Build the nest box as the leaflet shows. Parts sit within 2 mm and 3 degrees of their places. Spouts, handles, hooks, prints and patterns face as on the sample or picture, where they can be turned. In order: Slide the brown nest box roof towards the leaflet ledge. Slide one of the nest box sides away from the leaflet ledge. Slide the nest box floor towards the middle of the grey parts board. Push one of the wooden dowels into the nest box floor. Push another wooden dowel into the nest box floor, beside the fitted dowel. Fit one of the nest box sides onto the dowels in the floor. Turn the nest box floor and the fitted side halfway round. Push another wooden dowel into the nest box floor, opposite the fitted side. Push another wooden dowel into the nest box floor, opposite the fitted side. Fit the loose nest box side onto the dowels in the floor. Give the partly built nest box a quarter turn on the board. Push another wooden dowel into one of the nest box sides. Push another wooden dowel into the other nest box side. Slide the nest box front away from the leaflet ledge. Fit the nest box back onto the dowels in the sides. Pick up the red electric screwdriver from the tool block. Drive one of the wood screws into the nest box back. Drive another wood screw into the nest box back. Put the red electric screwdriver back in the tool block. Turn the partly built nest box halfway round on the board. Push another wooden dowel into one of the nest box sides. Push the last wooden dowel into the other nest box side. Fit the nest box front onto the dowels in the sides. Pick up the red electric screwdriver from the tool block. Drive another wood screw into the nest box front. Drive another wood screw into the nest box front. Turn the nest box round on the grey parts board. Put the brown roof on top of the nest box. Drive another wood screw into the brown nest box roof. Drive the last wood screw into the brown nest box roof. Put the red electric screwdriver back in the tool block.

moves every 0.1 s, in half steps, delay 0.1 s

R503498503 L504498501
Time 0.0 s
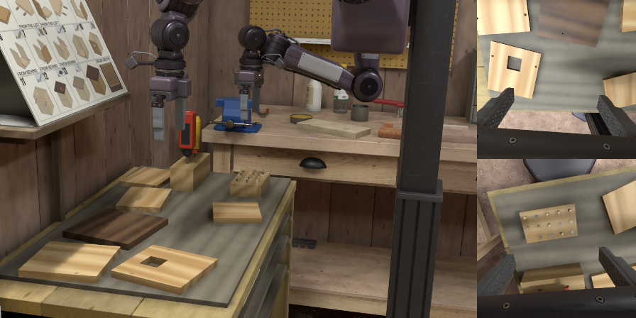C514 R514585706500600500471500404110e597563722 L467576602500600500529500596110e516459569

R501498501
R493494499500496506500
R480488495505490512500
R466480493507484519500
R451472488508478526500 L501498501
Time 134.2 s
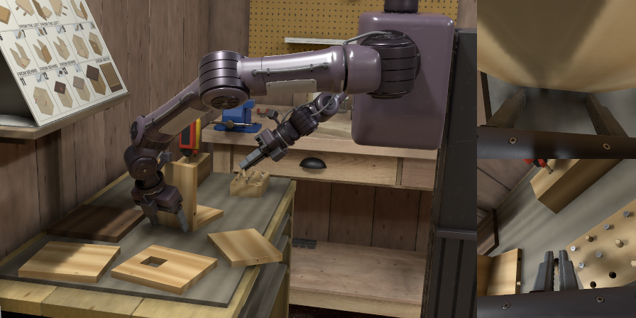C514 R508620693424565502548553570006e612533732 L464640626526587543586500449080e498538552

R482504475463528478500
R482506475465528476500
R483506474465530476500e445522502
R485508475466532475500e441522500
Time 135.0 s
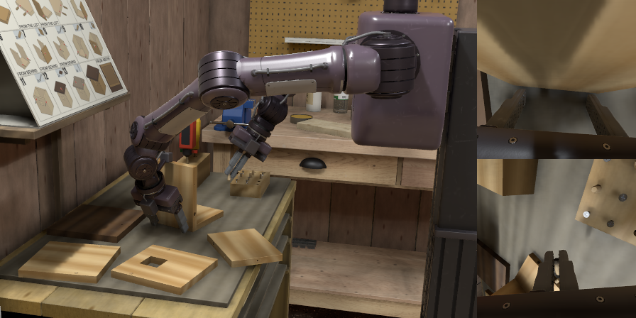C514 R498623682451586490586550505006e590544732 L464640626526587543586500449080e498538552

R485512475472532472500
R486510474474534472500
R487510475476534470500
R489512477477532469500
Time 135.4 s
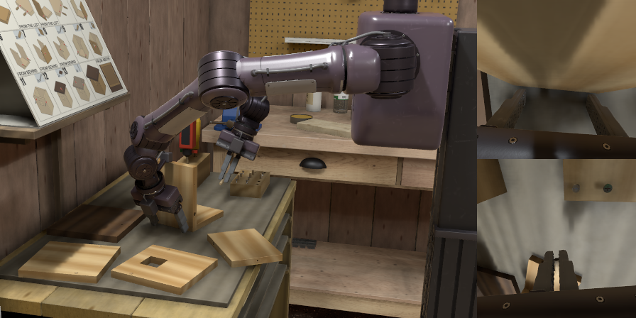C514 R495626677467592482592528474006e578548728 L464640627526587543586500449080e498538552

R487514475480530468500
R487518472485526475500
R486522471489520482500
R490520475494510489500
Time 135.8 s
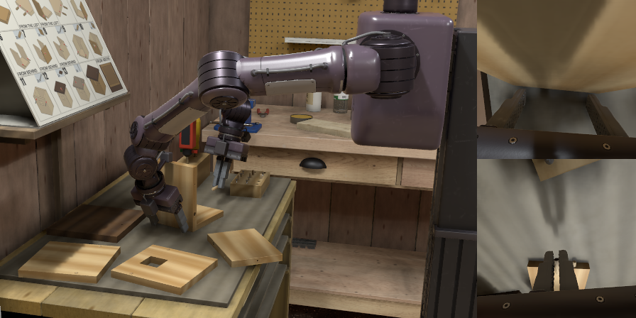C514 R492629672481595474588505453006e570552725 L464640626526587543586500449080e498538552

R493514483498504496500
R498506490
hold
R501498499
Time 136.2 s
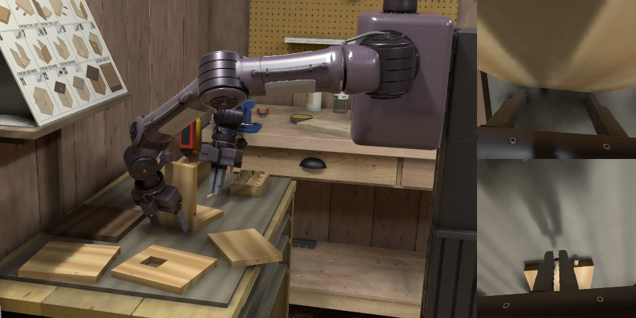C514 R490633669484595472586499449006e565554722 L464640626526587543586500449080e498538552

hold
hold
hold
R497504500
R489510503
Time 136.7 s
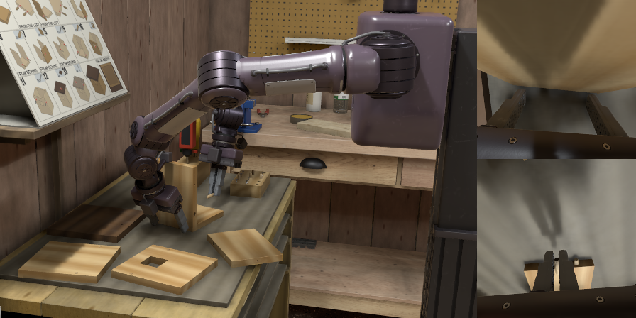C514 R490633669484595472586500449006e565554721 L464640626526587543586500449080e498538552

R481518507501500499500
R474522508503502500500 L500498497
R475522504
R482518500
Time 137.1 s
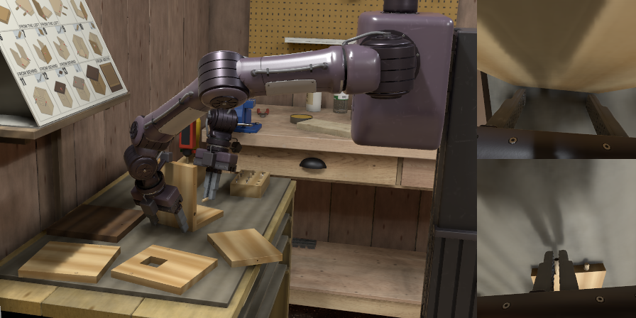C514 R485637670485595473586499449006e562556719 L464640626526587543586500449080e498538552

R490512496
R495506493 L503498500
R497502492
R498500490
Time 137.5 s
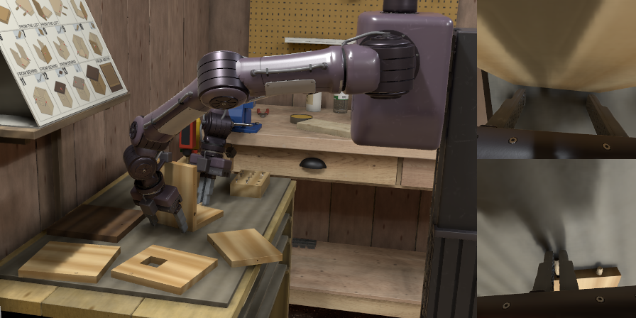C514 R482640670484595473586500448006e559557717 L464640627526587543586500449080e498538552

R497498492 L504498501
R498498493
R500498492 L504498501
R498498490 L504500501
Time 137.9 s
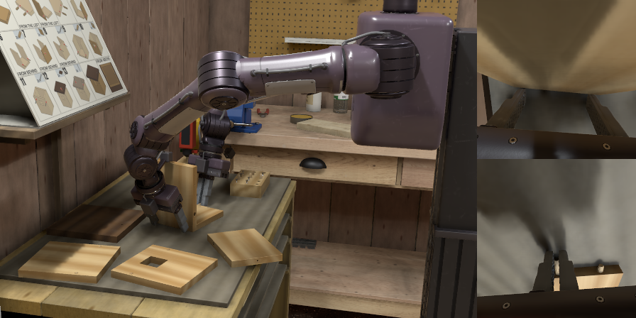C514 R481640669484595474586500448006e559557716 L464640627526587543586500449080e498538552

R498500490
R500500492 L504498501500500500500
hold
hold
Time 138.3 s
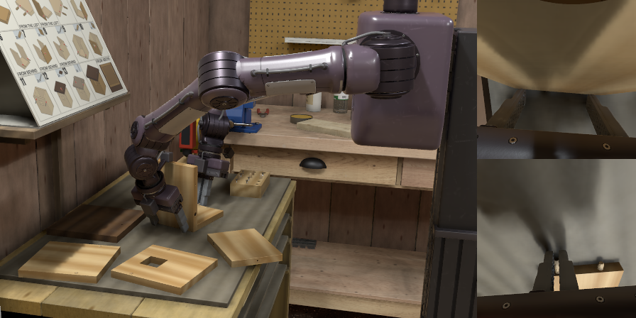C514 R481640668484595474586500448006e558557716 L464640627525587542586500449080e498538553

hold
R500500492 L506498503
R498500490
R496500486 L506498505
R493500483 L509498508
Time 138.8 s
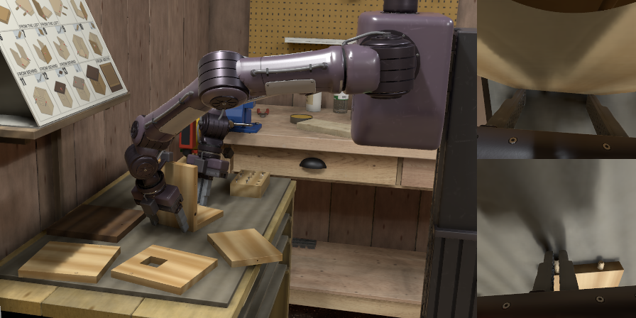C514 R480640668484595474586500448006e557557715 L464640627525587542586500449080e498538553

R493500481 L510498509e502496513
R490500478 L512496514e501498514
R490500475 L514498515
R490500475 L515498516
